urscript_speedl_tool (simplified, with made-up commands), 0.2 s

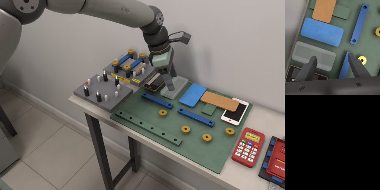R 84 498 641, 32 94 -7, -20 -1 -98, 67. Base. Camera 1439, -2 66 75, 100 4 0

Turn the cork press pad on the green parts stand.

speedl(in_tool([0.195, -0.059, 0.129, -0.27, 0.30, 0.69]), a=5)
rq_move(100)
set_base([0.000, 0.000, 0.00])
